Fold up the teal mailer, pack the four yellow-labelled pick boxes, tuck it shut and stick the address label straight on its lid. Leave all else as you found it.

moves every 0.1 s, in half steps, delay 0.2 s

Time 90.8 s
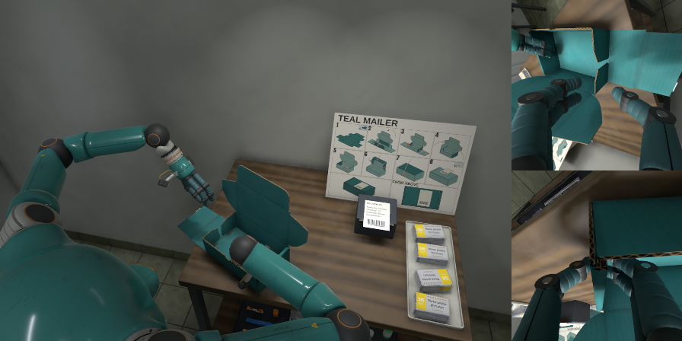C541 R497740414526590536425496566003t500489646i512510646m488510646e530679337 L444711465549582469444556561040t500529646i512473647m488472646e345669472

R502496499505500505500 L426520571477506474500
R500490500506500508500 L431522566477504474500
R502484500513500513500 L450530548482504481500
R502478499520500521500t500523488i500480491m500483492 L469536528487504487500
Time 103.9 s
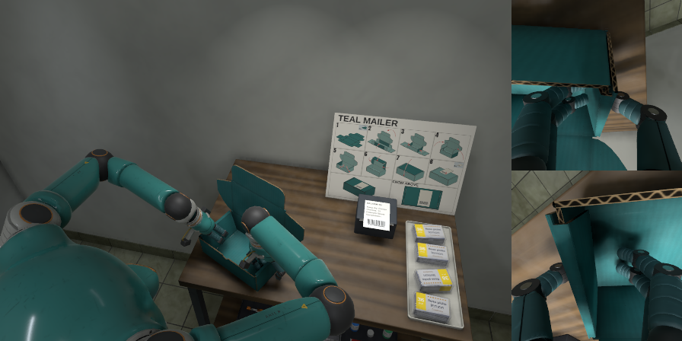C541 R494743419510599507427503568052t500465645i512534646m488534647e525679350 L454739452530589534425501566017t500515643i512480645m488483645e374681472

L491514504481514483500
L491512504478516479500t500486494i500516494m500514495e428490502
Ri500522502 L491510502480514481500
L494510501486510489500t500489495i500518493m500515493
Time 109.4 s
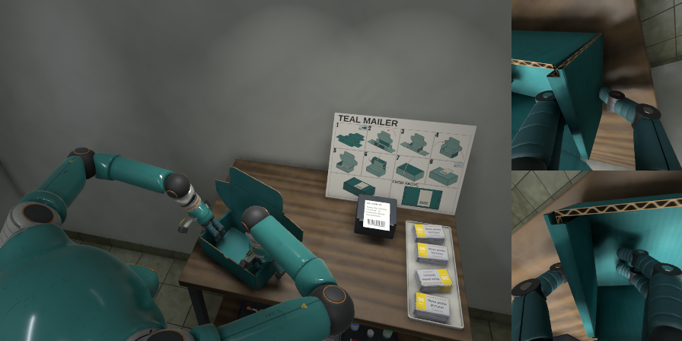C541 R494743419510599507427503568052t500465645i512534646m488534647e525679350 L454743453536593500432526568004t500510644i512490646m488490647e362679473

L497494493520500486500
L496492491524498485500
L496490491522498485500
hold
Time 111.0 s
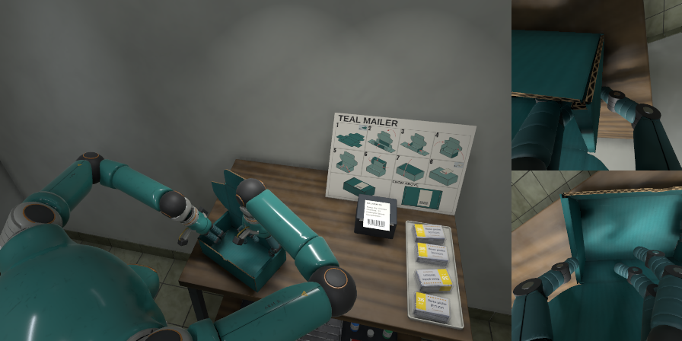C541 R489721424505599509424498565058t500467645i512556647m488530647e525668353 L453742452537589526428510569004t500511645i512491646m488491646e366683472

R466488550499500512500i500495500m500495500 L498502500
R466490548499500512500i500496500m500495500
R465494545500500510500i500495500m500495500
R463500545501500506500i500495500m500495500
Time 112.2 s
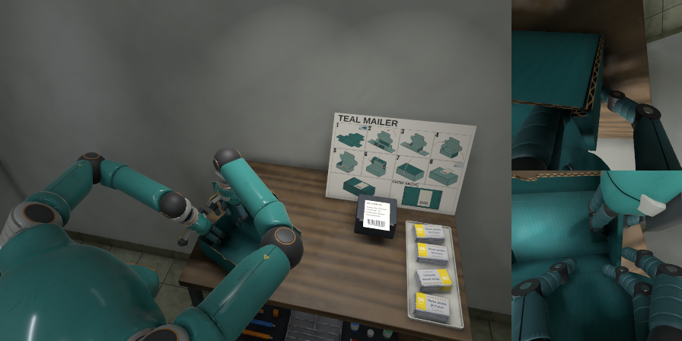C541 R465721452492599507425490565045t500464645i512539647m488513647e503669380 L453743452536589526428509568004t500511645i512491646m488491646e367684472

R479508522i500495500m500495500
Ri500495500m500494500
Ri500495500
Ri500495500
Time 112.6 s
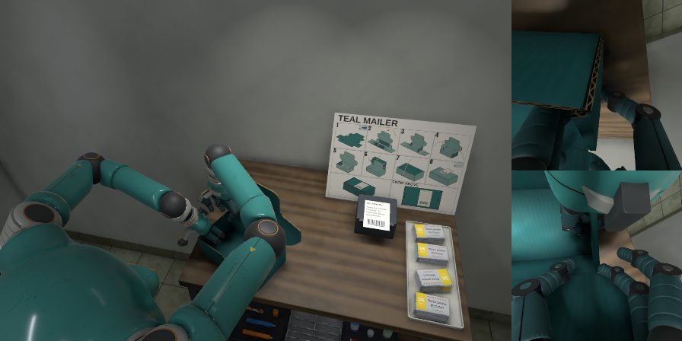C541 R460722458492599507425490565038t500464645i512533647m488507647e494669386 L453743452536589526428509569004t500512645i512491646m488491646e367684472

Ri500495500
Ri500495500
Ri500495500
Ri500495500
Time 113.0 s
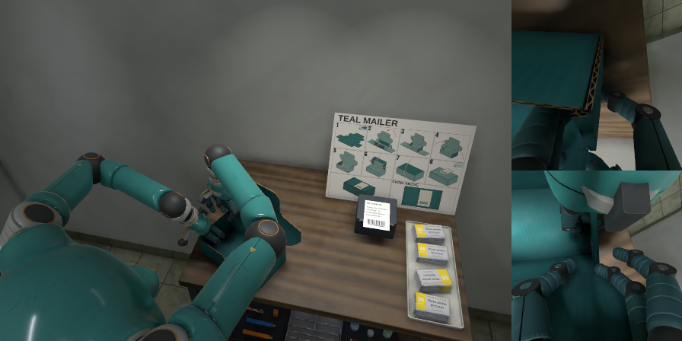C541 R460722458492599507425490565035t500464645i512528647m488504647e494669386 L453743452536589526428509569004t500511645i512491646m488491646e367684472

Ri500495500
Ri500495500
Ri500495500
Ri500495500 Lt500480490m500518491
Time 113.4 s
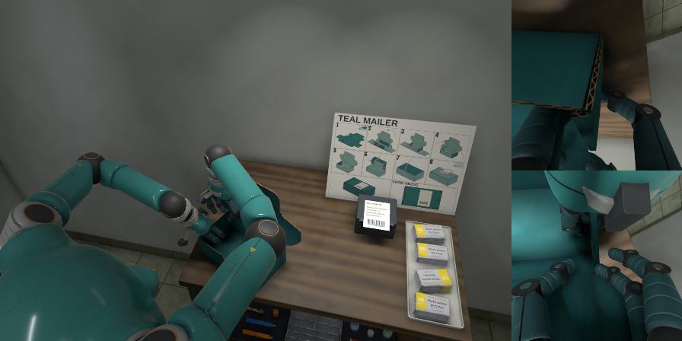C541 R460722458492599507425490565032t500464645i512522647m488504647e494669386 L453743452536589526428509569004t500512645i512491646m488491646e367684472

Ri500495500
Ri500495500
Ri500495500
Ri500494500
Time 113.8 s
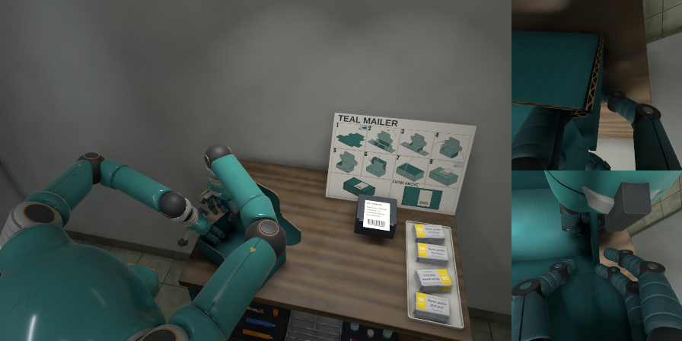C541 R460722458492599507425490565029t500464645i512516647m488504647e494669386 L453743452536589526428509569004t500512645i512491646m488491646e367684472

Ri500494500
Ri500494500
Ri500494500
Rt500501500i500499499m500499499
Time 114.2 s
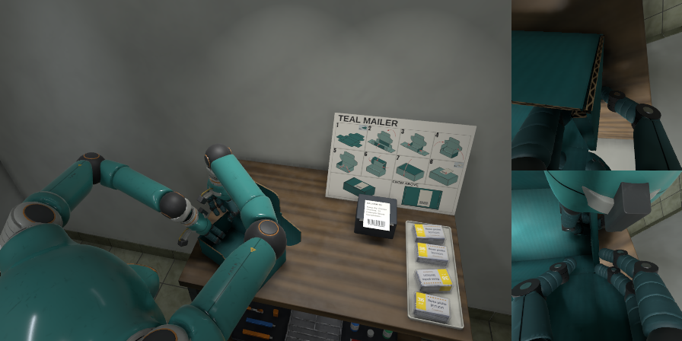C541 R460722458492599507425490565026t500464645i512510647m488504647e494669386 L453743452536589526428509569004t500512645i512491646m488491646e367684472

Rt500508499i500495497m500494497
Rt500504500i500497500m500501500
Rt500504501i500498501m500502501
Rt500503501
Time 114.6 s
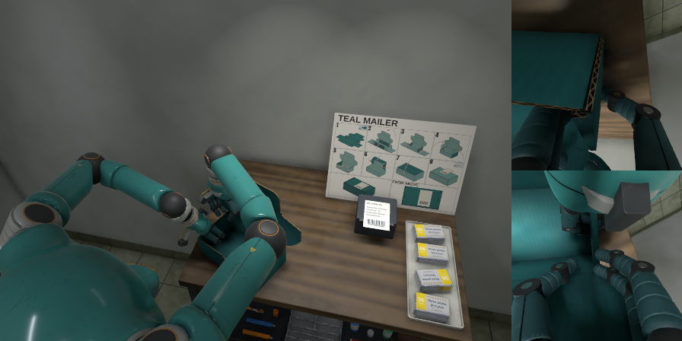C541 R460722458492599507425490565018t500468645i512505645m488501645e494669386 L453743452536589526428509569004t500512645i512491646m488491646e367684472

Rt500504500
Rt500505500
Rt500505500
Rt500505500
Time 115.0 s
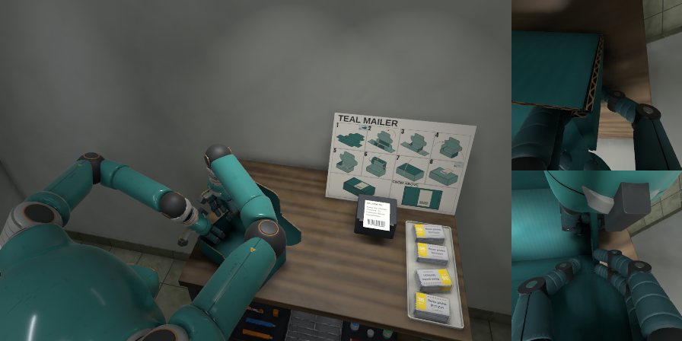C541 R460722458492599507425490565015t500472645i512504647m488504647e494669386 L453743452536589526428509569004t500512645i512491646m488491646e367684472

Rt500505500
Rt500505500
Rt500505500
Rt500505500
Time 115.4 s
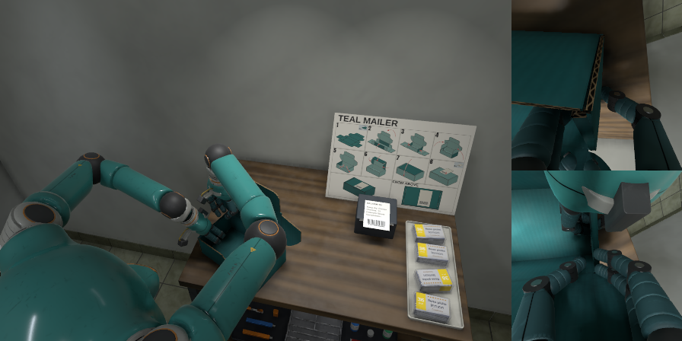C541 R460722458492599507425490565009t500478645i512504647m488504647e494669386 L453743452536589526428509569004t500512645i512491646m488491646e367684472

Rt500505500
Rt500505500
R499506498t500505500
R495516495500498500500t500505500e500500498
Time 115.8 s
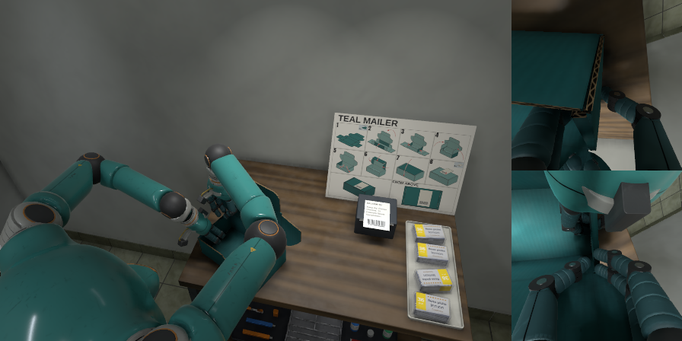C541 R460722458492599507425490565002t500485645i512504647m488504647e494669386 L453743452536589526428509569004t500512645i512491646m488491646e367684472

R495522495t500505500e500504498
R497520497500498500500t500505500 Li500515494m500519490
R499522498t500505500
R500518498t500505498i500496498m500496498 L500500500502500500500
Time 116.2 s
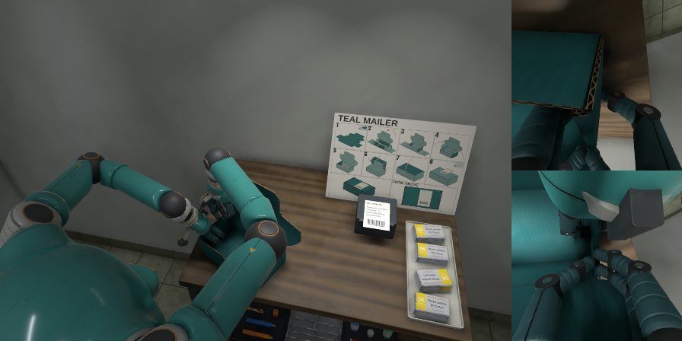C541 R459725458492599507424489564000t500490645i512504647m488504647e495669385 L453743452536589526428509569004t500512645i512491646m488491646e366683472

R502522499i500495498m500495498 L500502500503498503500
R502526499i500495499 L499506498505496505500
R502528499t500505498i500495499m500495499 L499510496507494506500
R503532497t500506497i500495499m500495499 L497516493506494508500
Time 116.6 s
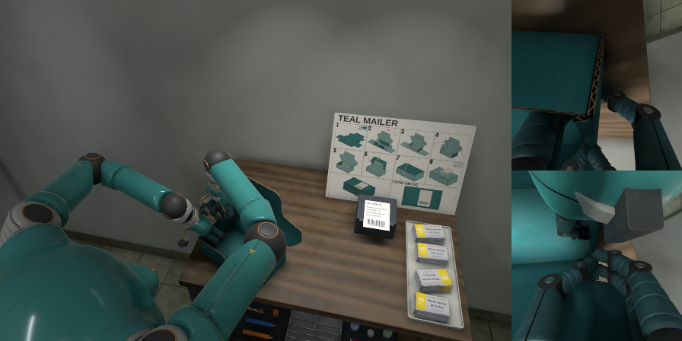C541 R459726458492599508424489564000t500492645i512503645m488503646e494670385 L453743452535590528427507568004t500512645i512491646m488491646e367684472

L495516495504496507500
R505534497t500508496i500494498m500494498 L495516495
Lt500477488i500515493m500515492
Rt500510496i500493498m500493498
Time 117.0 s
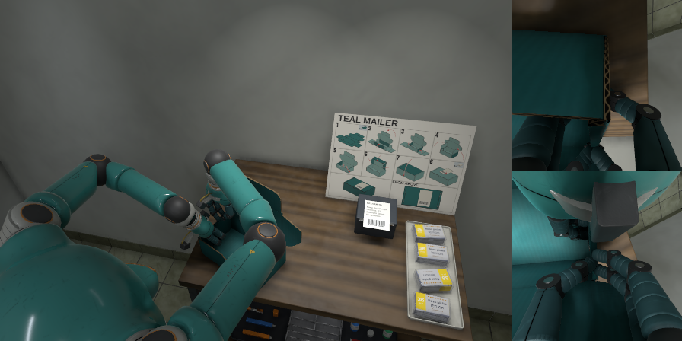C541 R458726458492599508424488564000t500492645i512502645m488502645e494671385 L453743451531589533424502565004t500513645i512492645m488492646e372685471

hold
R505528497t500511495i500491497m500492497 L495514497
R505518497 L497510497
R505508497t500512495i500490497m500491497 L499506498
R503498497t500513494i500489496m500490496 L498500500
R503496497 L498498500
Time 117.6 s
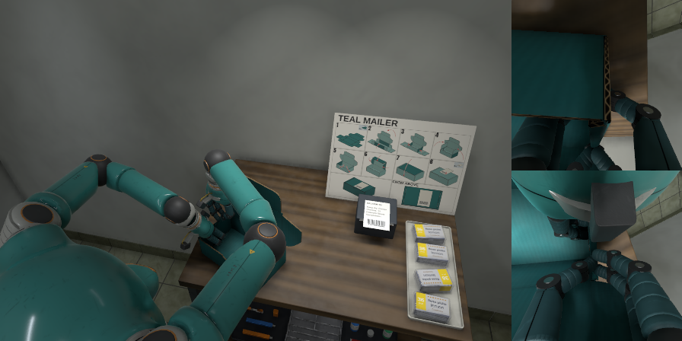C541 R458726458492599508424489564000t500493644i512502645m488502645e494671385 L453743451530590532424502565004t500512645i512492644m488492646e372685471

Rt500514493i500488494m500488494
R504504499
R504510499t500515492i500486493m500487493
R504516499
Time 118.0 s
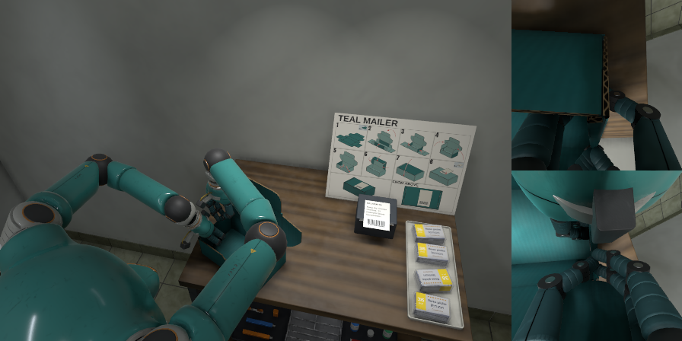C541 R459726457492599507424489564000t500494644i512503646m488502646e495670385 L453743451530590532424502565004t500512645i512491645m488491646e372684471

R505520497t500516491i500485492m500486492
R505526497
R507530497t500518490i500484492m500484492 Lt500479489i500517493m500517492
R507534497 Lt500489495i500509497m500509496
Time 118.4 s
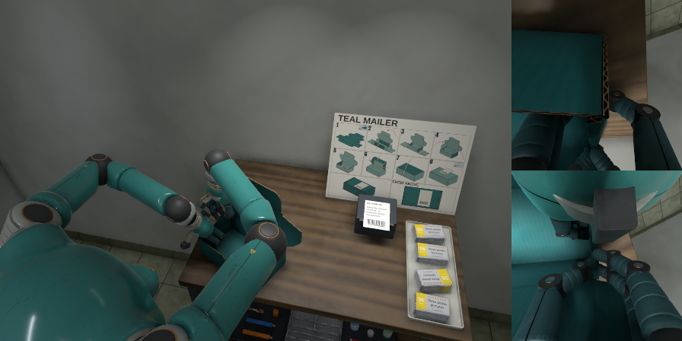C541 R459726457492599508424489564000t500494644i512503646m488503646e495671385 L453743451530590532424502565004t500512645i512491645m488491646e372684471

Rt500519489i500482491m500483491 Lt500499500i500501500m500501500
Lt500501500i500499500m500499500
Lt500502500i500497500m500497500
Lt500503499i500497499m500497499
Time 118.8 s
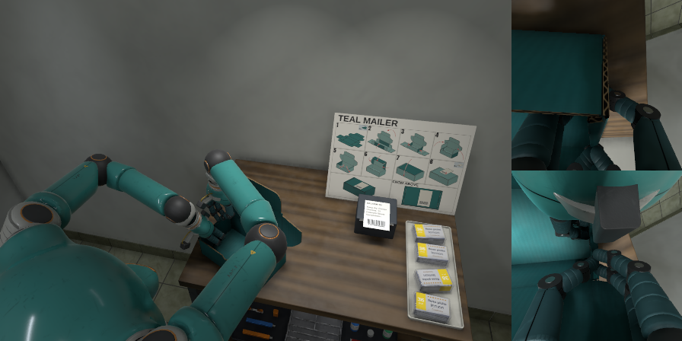C541 R459726457492599508424488564000t500494644i512503646m488503646e495671385 L453743451530590532424501565006t500513646i512490646m488490647e372684471

Lt500506500i500494500m500493500
Li500493501
L503500503i500495501m500495500
Li500497501
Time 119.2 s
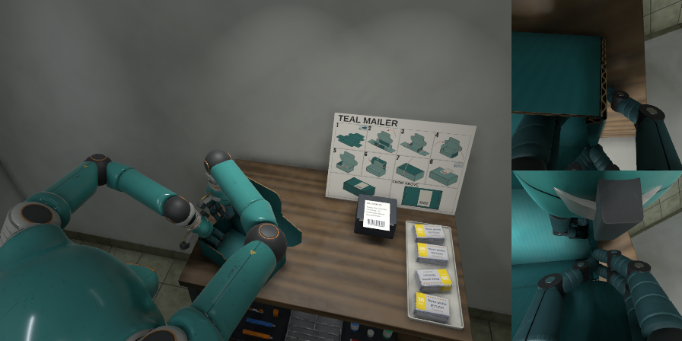C541 R459726457492599508424488564000t500494644i512503646m488503646e495671385 L453743451530590532424501565018t500518645i512484646m488484647e372684471

Li500498501
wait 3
Li500498500
L503504505
L505504505
hold
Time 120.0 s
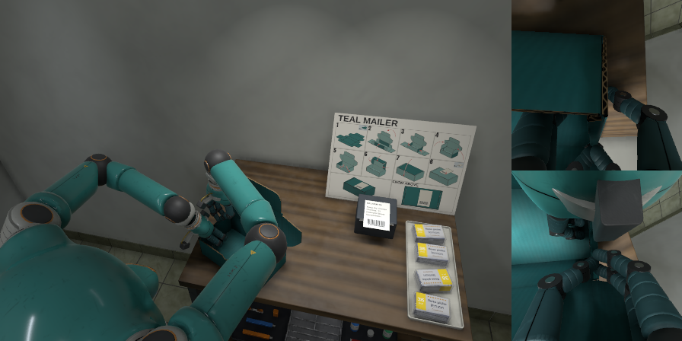C541 R459726457492599508424488564000t500494644i512503646m488503646e495671385 L453743451530590532424501565022t500520646i512481646m488481646e372684471

hold
hold
L499500504497502497500i500498501
L497496503496504493500
L497494503494504492500i500500501e474488506
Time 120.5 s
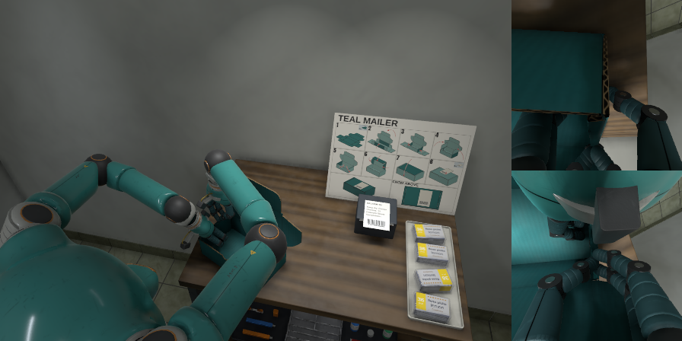C541 R459726457491599508424488564000t500494644i512503646m488503646e495671385 L453743451531590531425503566022t500520646i512481646m488481646e371684471

L498494501492506492500i500501500
L500494502492506492500
L498494501494504492500
L500496502495502495500
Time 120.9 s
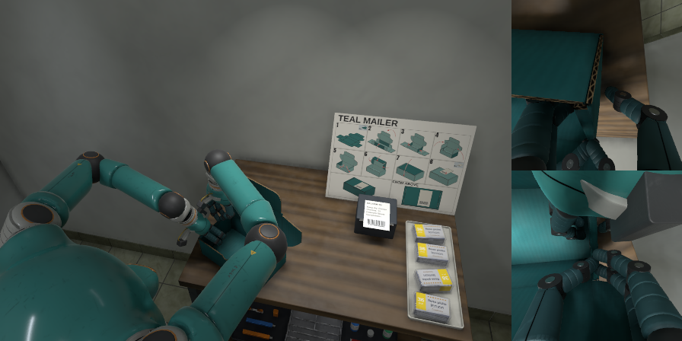C541 R459726457491599508424488564000t500494644i512503646m488503646e495671385 L452741451537589526427510568022t500520646i512480647m488481646e367682472

L501500502499502498500
hold
Lt500495500i500505500m500504500
hold
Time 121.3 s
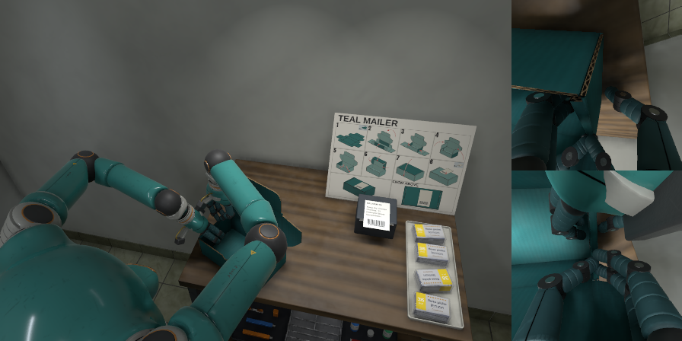C541 R459726457492599508424488564000t500494644i512503646m488503646e495671385 L452740451540588524429514569022t500520646i512481647m488481646e363682472

Lt500495500i500506500m500504500
Lt500495500i500506500m500505500
Lt500495500i500506500
Lt500495500i500506500m500505500
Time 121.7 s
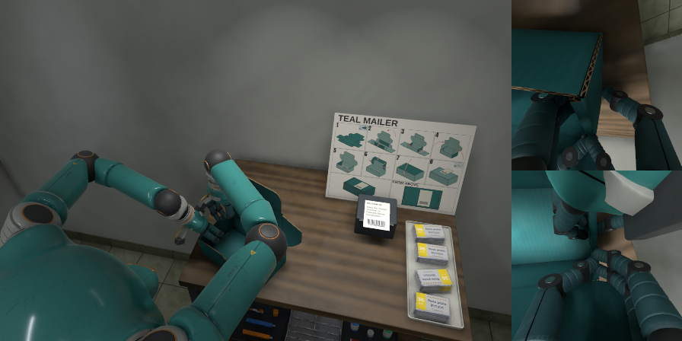C541 R459726457492599508424488564000t500494644i512503646m488503646e495671385 L452740451540588524429514569012t500515646i512486647m488485646e363682472

Lt500499500i500501499m500502500
Lt500491496i500508497m500506498
Lt500483491i500514493m500512494
Lt500477487i500519491m500517492
Li500519491m500517492
L501506502501498504500i500519491
L501508502504496507500
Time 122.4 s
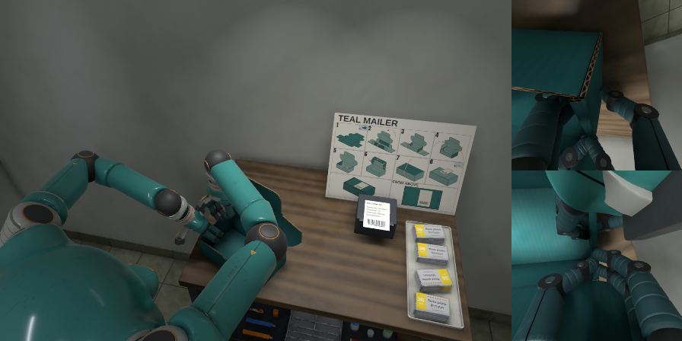C541 R459726457492599508424488564000t500494644i512503646m488503646e495671385 L452740451540588524429514569004t500510645i512489647m488489646e363682472

R507534496 L502512500506496508500
L502514500504496507500
R507536496 L501518502504494509500
L501520502506494510500
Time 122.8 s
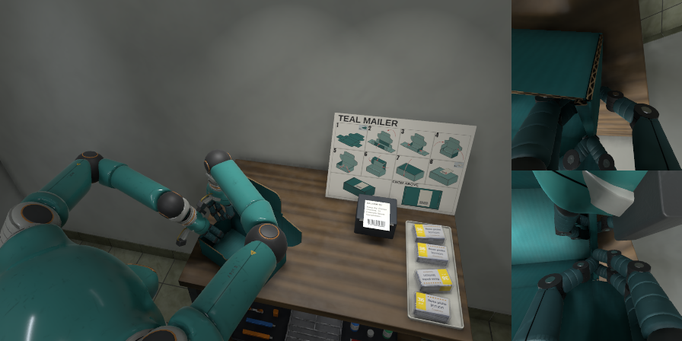C541 R459726457491599508424488564000t500494644i512503646m488503646e495671385 L452741451536589528427508568004t500510645i512490646m488489646e366682472

L501524502506494510500
R508536494 L501526502504496509500
hold
hold
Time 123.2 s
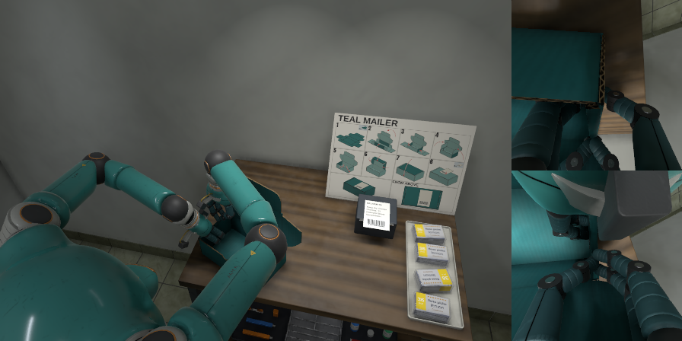C541 R459726457491599509424488564000t500494644i512503646m488503646e495671385 L453741451530589534424501565003t500510645i512490646m488490645e372683471

R505524497495500497500 L499526504499498504500
R502514499
R502506499493500494500
R502500499493498494500
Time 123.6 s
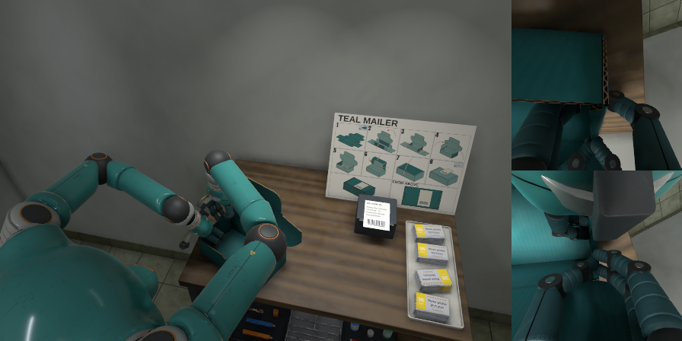C541 R459726457492599508424489564000t500494644i512503646m488503646e495671385 L453741451530589535424500565003t500511645i512491645m488490645e373684471

R504496499494498492500
R505494497494500492500
hold
Rt500515491i500486492m500486492
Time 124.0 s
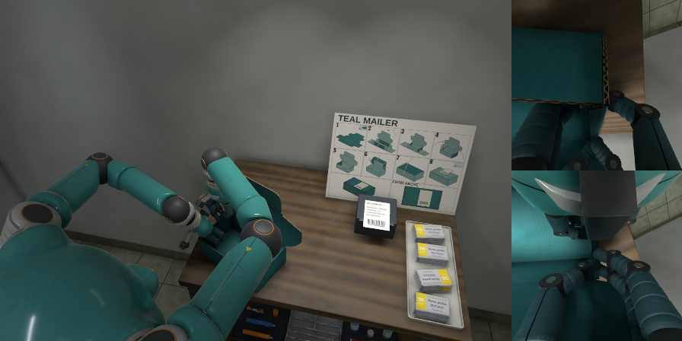C541 R459725457497600503424496565000t500498642i512501646m488501645e492669387 L453741451530589534424500565003t500511645i512491645m488490645e373683471

R501504502
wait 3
R501506502
R503506505t500510495i500490495m500490495
R503506505t500504498i500496497m500495497
Rt500497501i500501500m500501500
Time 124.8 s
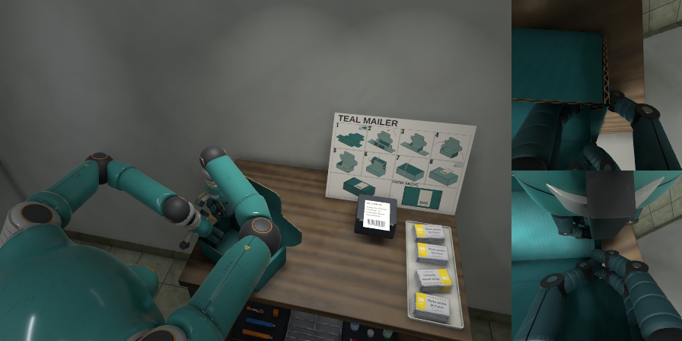C541 R459725457498600503424496565000t500498642i512500646m488501645e492669387 L453741451529589535424500565003t500511645i512491645m488490645e373683471

Rt500496501i500502500m500502500
hold
R501506502
R502510500
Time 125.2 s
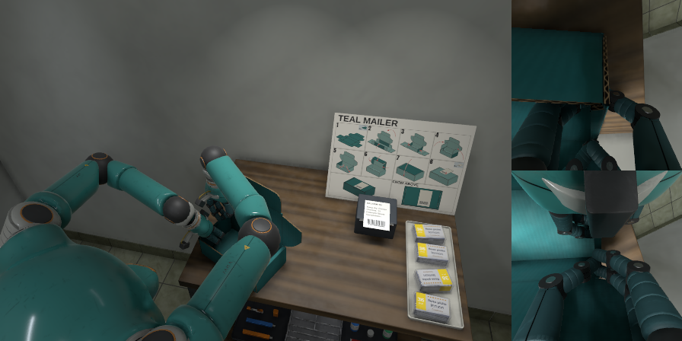C541 R460725457498600503424496565000t500495643i512503646m488503646e491669387 L453741451529589535424500565003t500511645i512491645m488490645e373683471

R502512500
R504518501
R504522501
R504526499 L499526504499498506500
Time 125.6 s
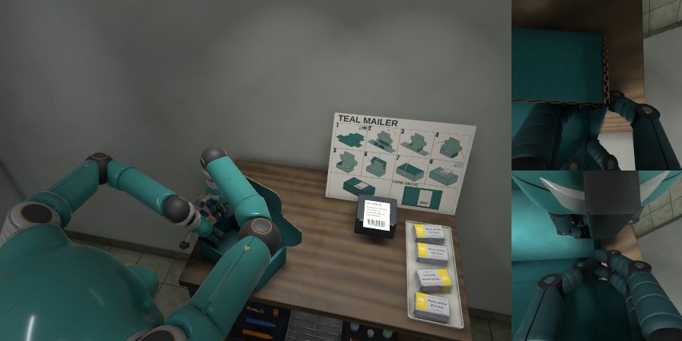C541 R459726457497600503424496564000t500495643i512502645m488503646e491669387 L453741451530589535424500565003t500511645i512491645m488490645e373683471

R506532499
R507536497 L499526504
R507536497 L499526504499500504500
Rt500499500m500502502
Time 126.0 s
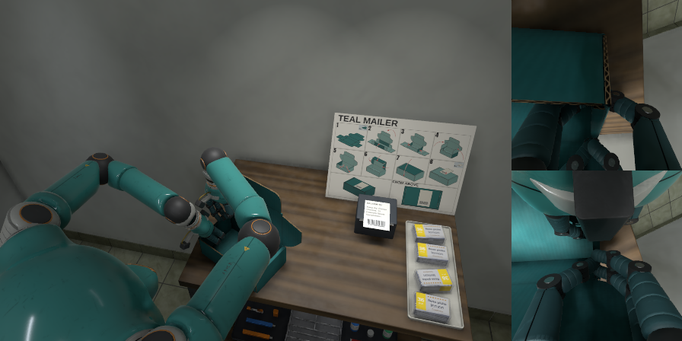C541 R459726457497600504424495564000t500494643i512501644m488501644e491670387 L453741451528589535423499564003t500510644i512490645m488490645e374683471

Ri500503503
Rt500506497i500498500m500497500
Rt500514493i500492497m500491497
R507522496t500518491i500489496m500488495 L497520503498500501500t500479489i500517493m500515494
R510494492t500516492i500488496m500488496 L497508505494502499500t500480490i500516493m500514494
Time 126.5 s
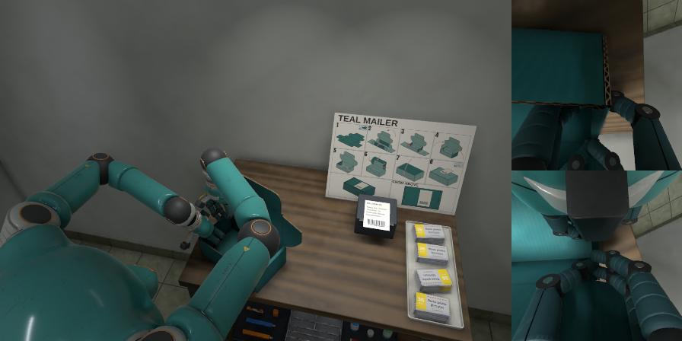C541 R459726457497600504424495564000t500494643i512500643m488500643e491670387 L453741451528589535423499564003t500510644i512490645m488490645e374684471

R515468481500500500500t500511495i500492498m500492498e530480486 L497500505493504496500i500516494m500514495
R523448464506500499500t500486504i500516505m500516505e555472468 Lt500481491
R536454441507500497500t500460506i500546505m500546505e573480449 Li500516493
R551470422509500496500t500449503i500552503m500552503e586492432 Lm500514494
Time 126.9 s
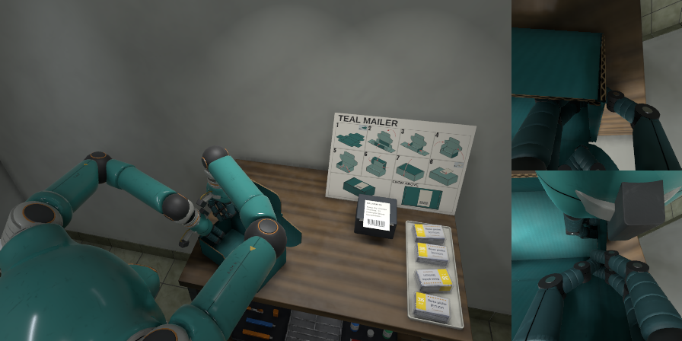C541 R461722455497600504424495564000t500496643i512500645m488500645e494669386 L453741451531590532425503566004t500510644i512490646m488489646e372683472

R561482414509500496500t500458500e586498421
R567488415507500496500t500475497i500525496m500525496e579498416 L503504503
R570496418504500493500 L508504508
R577502423502500492500 L514502511
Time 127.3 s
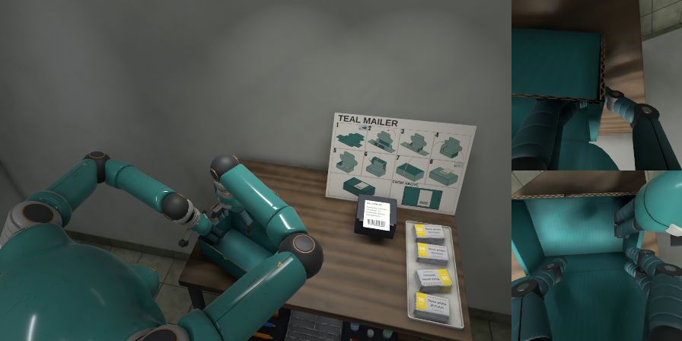C541 R475715436502599513423493564091t500444647i512552648m488552649e516665367 L453741452531590532425503566004t500510645i512490646m488489646e371683472

R582504429501500494500 L517502514
R582506431499500494500 L517504514
R582506429500502492500i500501500 L515504514
R582506429500502492500 L515502514
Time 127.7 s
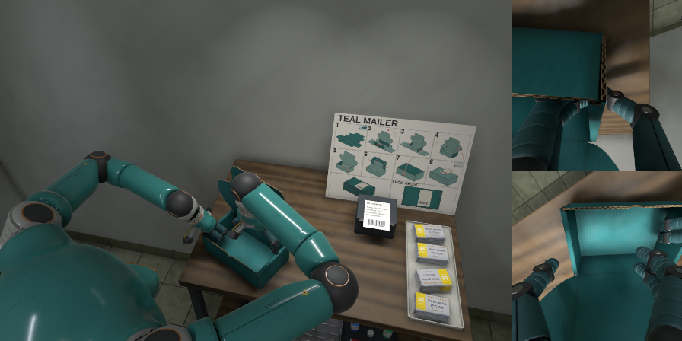C541 R490714422506599515423495564102t500439646i512559647m488559647e526665353 L456741454531590532425503566004t500510645i512490646m488489646e372682472

R580506428502502492500 L517502514
R575508423501502494500e520482398 L519502517
R570512418499502496500e514478394 L519502517
R563514414499504498500 L519502517
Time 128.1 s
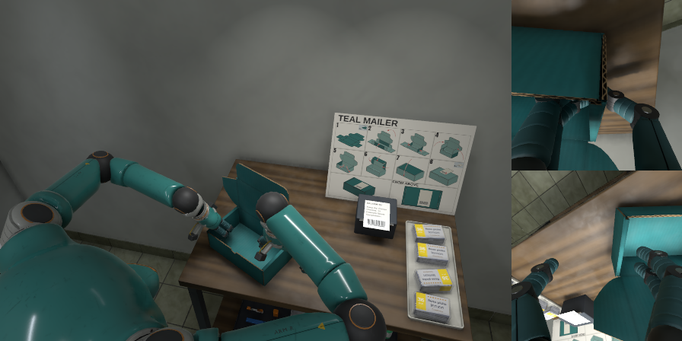C541 R510715404513598516424499565103t500439646i512559647m488559647e534662326 L460741458531590532425503566004t500510645i512490646m488489646e375682471

R558518409 L519504517
R558516409500504500500 L519502517
R557520415 L517502516
R556526429498502501500 L515502514
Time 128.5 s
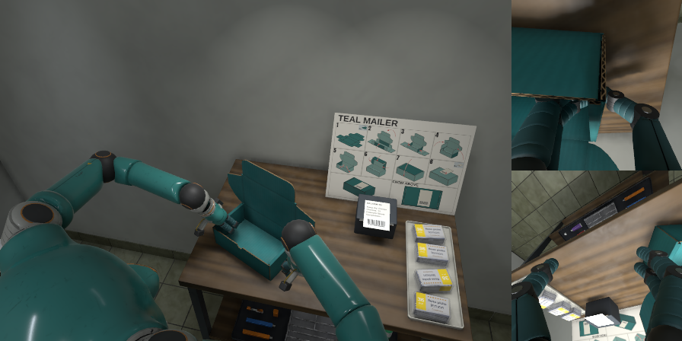C541 R522718387514598516425500566103t500439646i512559647m488559647e535659309 L463741461531590532425503566004t500510645i512490646m488489646e377682471

R555534441498502501500 L512502511
R553538451 L510502509
R542530462 L507502506
R521516482
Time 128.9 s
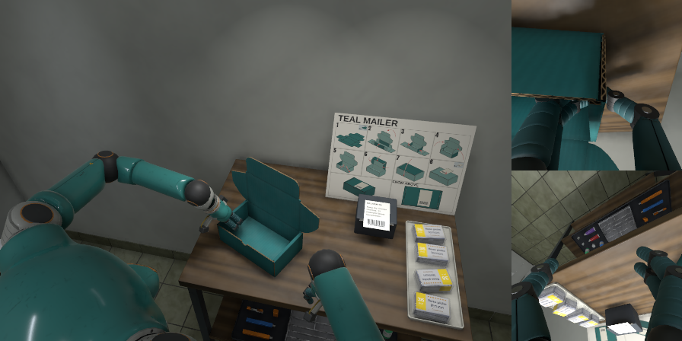C541 R534724372514598515426500568103t500439646i512559647m488559647e531654291 L466741464531590532425503566004t500510645i512490646m488489646e378682471

hold
hold
hold
hold
R500500500
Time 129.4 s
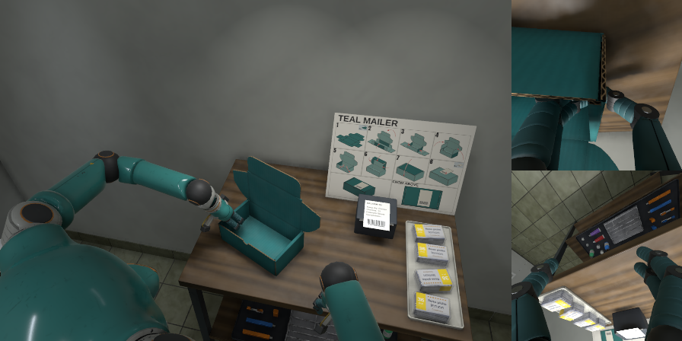C541 R538727368514598515427500568103t500439646i512559647m488559647e529653286 L467741464531590532425503566004t500510645i512490646m488489646e379682471

R499498498 L497502497
hold
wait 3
B500497502
B500494504
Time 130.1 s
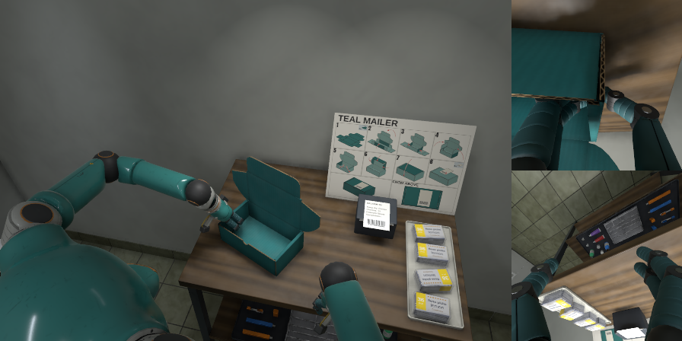C541 R538726368514598515427500568103t500439646i512559647m488559647e529652286 L467741464531590532425503566004t500510645i512490646m488489646e379682471

B500490506
B501487509
B501484511
B501481513
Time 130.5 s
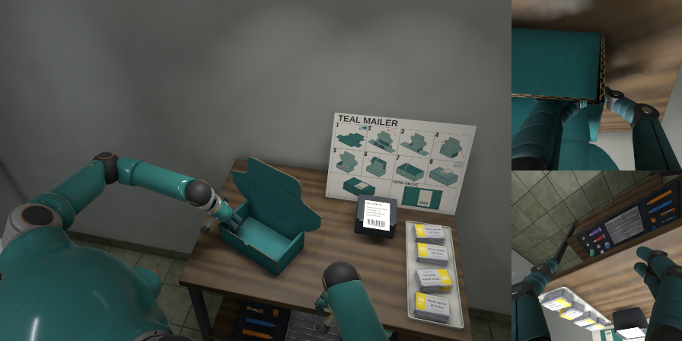C541 R540726368514598515425500566103t500439646i512559647m488559647e533652286 L467741463530590532423503564004t500510645i512490646m488490646e379682468

B501478515
Lt500482491 B501475517
B502473518
B502471520
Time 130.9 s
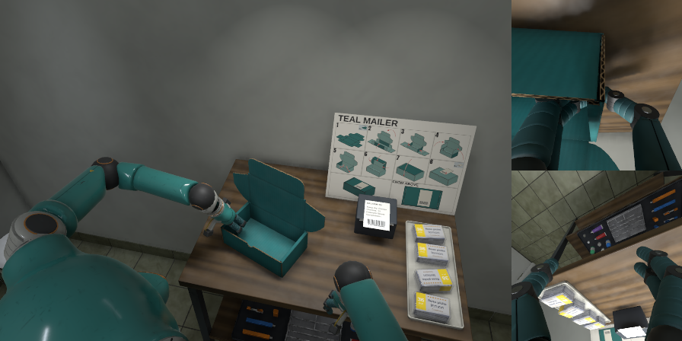C541 R545726369513598516423500564103t500439646i512559647m488559647e540652286 L469741460529590533421503561004t500510645i512490646m488489646e381682463

B502468522
B502466523
B502465524
B502464525
